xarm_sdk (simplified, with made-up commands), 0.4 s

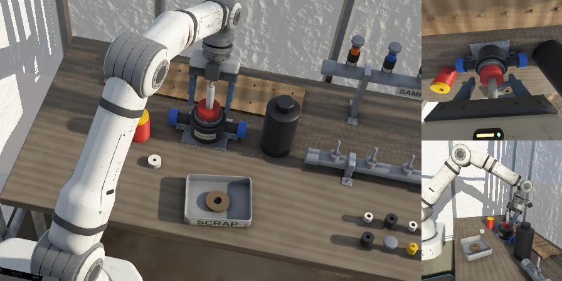R 548 -181 101, -40 -1 -92, 0 -100 1, 76. Camera -530 -320 1354, 61 7 -79, 19 -98 6
arm.set_servo_cartesian([548.2, -181.5, 101.2, 179.6, 23.3, 0.0])
arm.set_gripper_position(587)

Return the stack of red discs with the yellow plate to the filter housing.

arm.set_servo_cartesian([548.5, -181.5, 135.5, 179.7, 23.3, 0.0])
